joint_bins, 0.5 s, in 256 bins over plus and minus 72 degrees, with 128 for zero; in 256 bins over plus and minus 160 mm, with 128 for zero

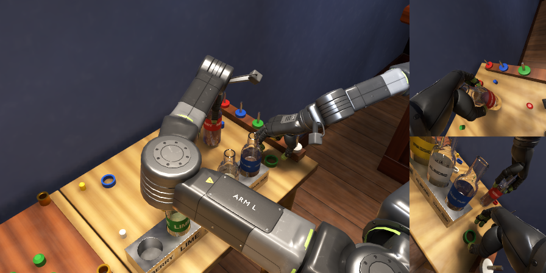R joints 87 37 -91 120 -133 63 -120, 451 -27 46, 7 5 -100, 84 54 8, 49, tips 15 15 124, 24 79 125, 6 79 125, -10 40 66, -21 39 60. L joints 102 27 -97 80 79 -56 32, 615 64 117, 0 0 -100, -89 45 0, 44, tips 16 -17 124, 24 -76 125, 6 -76 125, -10 -40 63, -21 -39 56. Torso joints 263. Base. Camera -27 530 775, 60 -41 -69, -56 -83 0

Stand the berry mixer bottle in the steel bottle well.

128 128 128 128 128 128 128 130 128 128 128 128 128 128 128 128 128 128 128 128 128 128 128 132 150 131 133 140 126 107 78 128 127 128 128 129 128 128 129 128 128 128 125 128 127 126 127 128 128 128
